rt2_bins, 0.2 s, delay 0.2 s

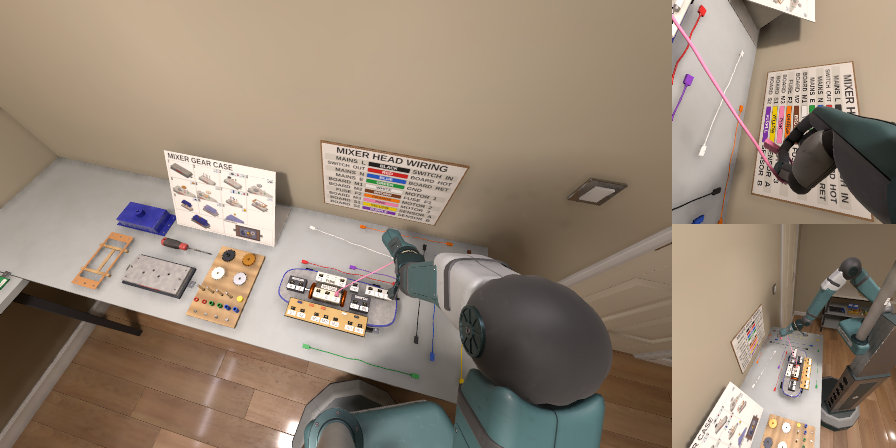R 199 588 217, 54 35 -77, -44 89 9, 0, tips 17 42 106, 19 51 108, 7 46 62. Base. Head 82 58. Camera -49 241 931, 7 52 -85, 99 -14 0

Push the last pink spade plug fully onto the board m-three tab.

0 128 128 128 128 128 128 255 128 128 128 128 128 128 128 128 128 103 128 124 128 128
